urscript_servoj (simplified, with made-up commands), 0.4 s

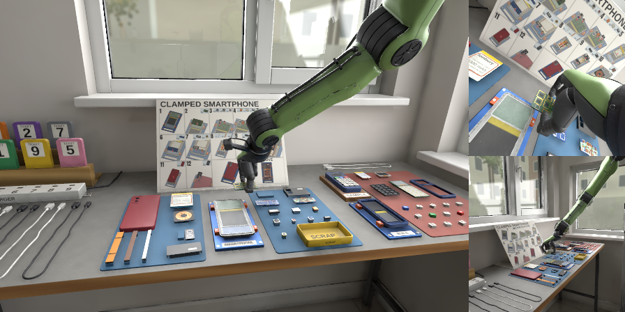R joints -17 38 65 -51 101, 233 -578 50, 0 0 -100, 0 -100 0, 24, tips 16 20 107, 16 73 108, 6 44 64, -10 43 56. Torso joints 910. Base. Camera 383 94 375, -16 -93 -32, -99 17 2
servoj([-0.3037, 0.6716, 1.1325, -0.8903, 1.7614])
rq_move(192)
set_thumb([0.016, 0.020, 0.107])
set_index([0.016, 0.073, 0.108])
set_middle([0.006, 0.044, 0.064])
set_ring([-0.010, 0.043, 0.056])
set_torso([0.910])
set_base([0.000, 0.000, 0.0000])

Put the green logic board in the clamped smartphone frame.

servoj([-0.2584, 0.6625, 1.2823, -1.0750, 1.7315])
rq_move(232)
set_thumb([0.016, 0.027, 0.105])
set_index([0.017, 0.066, 0.106])
set_ring([-0.010, 0.043, 0.057])
